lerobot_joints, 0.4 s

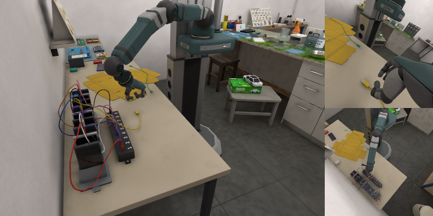R joints 60 74 49 92 -155, 301 -481 95, -23 -10 -97, -17 98 -6, 6, tips 18 32 106, 18 63 108, 6 43 74. Torso joints 685. Base. Camera 1140 -658 556, -80 30 -51, 35 94 0
{"j1.pos": 60.5, "j2.pos": 74.4, "j3.pos": 49.0, "j4.pos": 92.5, "j5.pos": -155.4, "grip.pos": 6, "thumb_x.pos": 17.6, "thumb_y.pos": 31.6, "thumb_z.pos": 106.5, "index_x.pos": 17.8, "index_y.pos": 62.6, "index_z.pos": 108.0, "middle_x.pos": 6.1, "middle_y.pos": 43.1, "middle_z.pos": 74.1, "t1.pos": 685.2, "forward.pos": 0.0, "left.pos": 0.0, "turn_left.pos": 0.0}

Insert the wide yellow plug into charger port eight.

{"j1.pos": 60.5, "j2.pos": 74.2, "j3.pos": 49.3, "j4.pos": 92.3, "j5.pos": -155.4, "grip.pos": 6, "thumb_x.pos": 17.4, "thumb_y.pos": 31.2, "thumb_z.pos": 106.5, "index_x.pos": 17.7, "index_y.pos": 62.9, "index_z.pos": 107.9, "middle_x.pos": 5.7, "middle_y.pos": 43.6, "middle_z.pos": 74.5, "t1.pos": 685.2, "forward.pos": 39.7, "left.pos": 0.0, "turn_left.pos": -0.3}
